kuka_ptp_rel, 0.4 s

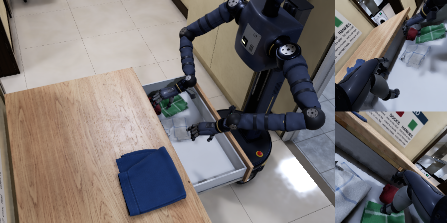R joints 45 25 -89 93 -17 -68 96, 565 -54 707, 41 0 -91, 91 0 41, 82, tips 15 -2 124, 21 95 126, 4 95 125, -13 96 122, -28 97 106. L joints 64 74 -91 111 74 -27 0, 485 278 803, 7 -6 -100, -76 64 -9, 75, tips 15 -13 124, 24 -124 115, 4 -81 125, -13 -81 122, -27 -83 109. Torso joints 652. Base. Camera 1085 1075 2046, -30 -60 -74, -92 38 6

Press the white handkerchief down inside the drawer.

R: PTP_REL {A1 0.98, A2 1.83, A3 -0.33, A4 6.82, A5 1.38, A6 -4.81, A7 -1.44}
R: GRIP(82.3)
